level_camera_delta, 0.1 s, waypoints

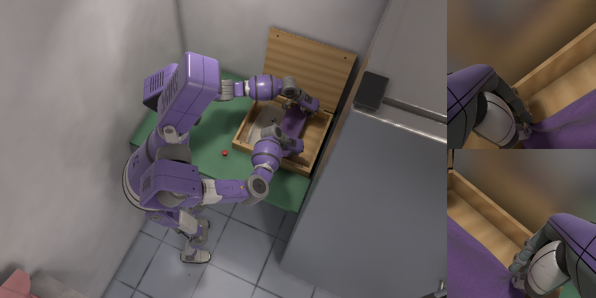R 282 1608 870, 5 99 15, 99 -3 -14, 0, tips 15 40 123, 24 51 125, 6 53 124, -10 43 56. L 371 1608 1060, 10 99 14, -95 5 31, 0, tips 15 -41 123, 23 -54 125, 7 -53 124, -10 -43 55. Base. Camera 1687, -2 88 48, 100 2 0

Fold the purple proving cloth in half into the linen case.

R510514496500499500500t501508497i498494498m500498499r500500500 L510513496501493499500t501492497i499505498m500504498r500500500 B500500500
